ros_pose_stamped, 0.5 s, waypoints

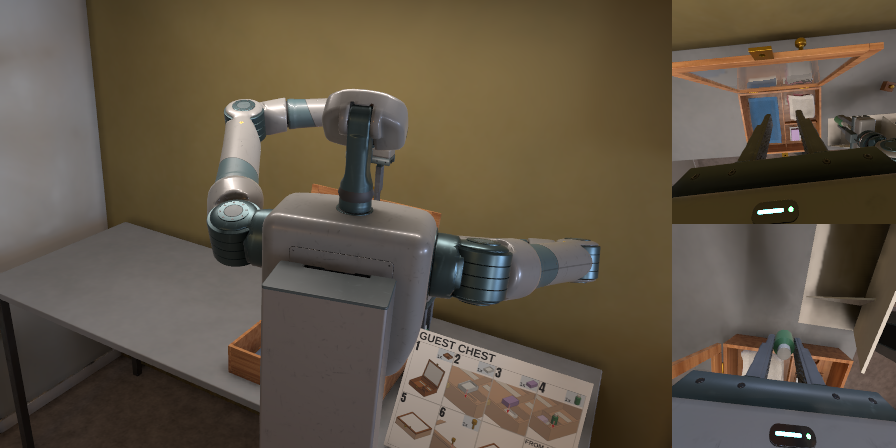R 438 -143 189, 0 -1 -100, -97 24 0, 34. L 623 67 487, 7 -1 -100, -19 -98 0, 44. Base. Camera -937 -180 1064, 90 19 -39, 23 -97 6
right_pose: {position: {x: 0.4383, y: -0.1426, z: 0.1888}, orientation: {x: 0.614, y: -0.789, z: 0.004, w: 0.004}}
right_gripper: {position: 0.0344}
left_pose: {position: {x: 0.6234, y: 0.0665, z: 0.4870}, orientation: {x: 0.995, y: -0.093, z: 0.035, w: 0.004}}
left_gripper: {position: 0.0438}
base: {forward: 0.0000, left: 0.0000, turn_left: 0.000}

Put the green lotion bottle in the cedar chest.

right_pose: {position: {x: 0.3550, y: -0.0181, z: 0.1489}, orientation: {x: 0.615, y: -0.789, z: 0.001, w: 0.004}}
right_gripper: {position: 0.0308}
left_pose: {position: {x: 0.7230, y: -0.0015, z: 0.4876}, orientation: {x: 0.991, y: -0.125, z: 0.044, w: 0.007}}
